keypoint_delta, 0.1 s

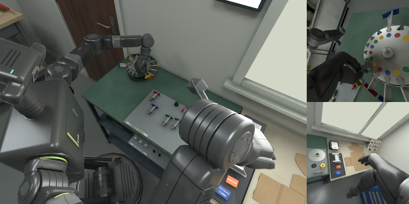R 175 402 142, 0 100 0, 98 0 22, 96, tips 15 -12 123, 21 106 124, 4 106 125, -13 107 122, -28 104 102. L -72 834 859, 32 94 -6, 84 -26 48, 1, tips 15 -38 124, 23 -54 125, 7 -53 125, -10 -43 56, -22 -41 51. Base. Camera 943, -1 80 59, 100 1 0

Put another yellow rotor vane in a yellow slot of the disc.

R500500500500500499500500499 L500504500496500499504498503t500484494i499507497m499509495r500500500l501500500 B500500500
